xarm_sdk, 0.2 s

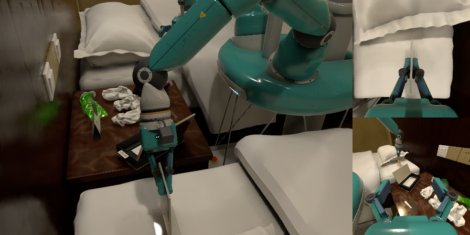R 374 -152 235, 49 87 -7, 87 -49 2, 96. L 547 473 134, 0 50 -86, 100 -1 0, 3. Camera 629 910 608, -20 -80 -56, -97 24 0
right.set_servo_cartesian([373.9, -151.9, 235.1, 162.2, -85.8, 78.4])
right.set_gripper_position(850)
left.set_servo_cartesian([546.8, 472.7, 133.5, -179.7, -30.3, 89.3])
left.set_gripper_position(30)

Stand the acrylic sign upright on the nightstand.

right.set_servo_cartesian([374.1, -152.0, 235.1, 161.7, -85.8, 78.9])
left.set_servo_cartesian([548.2, 469.9, 153.6, -179.7, -30.3, 88.7])
left.set_gripper_position(2)
